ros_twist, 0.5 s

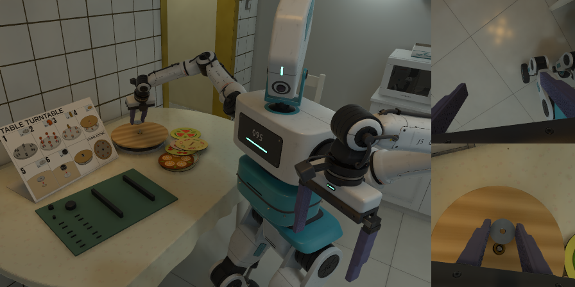R 242 -826 114, 1 -47 -88, -100 -1 0, 43. L 270 385 343, 0 0 -100, 0 -100 0, 128. Base. Camera 717 690 820, -47 -75 -47, -86 51 5

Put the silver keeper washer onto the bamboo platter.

right_twist: {linear: {x: -0.002, y: 0.015, z: -0.004}, angular: {x: 0.00, y: 0.00, z: 0.00}}
right_gripper: {position: 0.034}
left_twist: {linear: {x: 0.000, y: 0.000, z: 0.000}, angular: {x: 0.00, y: 0.00, z: 0.00}}
left_gripper: {position: 0.128}
cmd_vel: {linear: {x: 0.000, y: 0.000}, angular: {z: 0.000}}
